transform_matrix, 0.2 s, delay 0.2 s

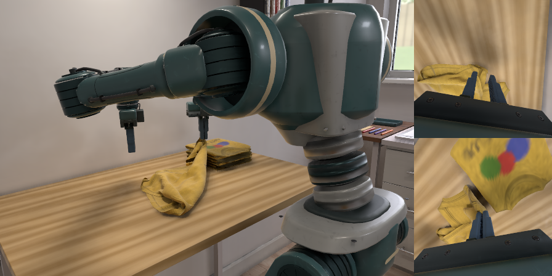R 516 -119 925, 0 0 -100, -46 -89 0, 2. L 538 152 932, -1 -2 -100, 87 -49 0, 26. Base. Camera -342 607 1186, 74 -64 -23, -66 -75 -2
right matrix: 0.889 -0.458 0.005 0.516 -0.458 -0.889 -0.002 -0.119 0.005 0.000 -1.000 0.925; gripper: 0.002
left matrix: 0.487 0.874 -0.006 0.538 0.873 -0.487 -0.017 0.152 -0.018 0.003 -1.000 0.932; gripper: 0.026
base: 0.000 0.000 0.000

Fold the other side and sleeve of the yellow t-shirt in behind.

right matrix: 0.865 -0.502 0.001 0.508 -0.502 -0.865 -0.006 -0.139 0.003 0.005 -1.000 0.921; gripper: 0.003
left matrix: 0.474 0.880 -0.020 0.549 0.879 -0.474 -0.045 0.105 -0.048 0.004 -0.999 0.916
